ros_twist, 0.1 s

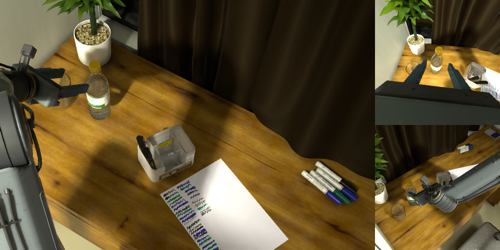R 564 348 234, 76 -6 -64, -9 -100 0, 70. Camera -92 -305 1362, 51 24 -82, 51 -86 6

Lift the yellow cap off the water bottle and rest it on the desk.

twist: {linear: {x: 0.127, y: -0.004, z: -0.008}, angular: {x: 0.00, y: 0.00, z: 0.00}}
gripper: {position: 0.070}
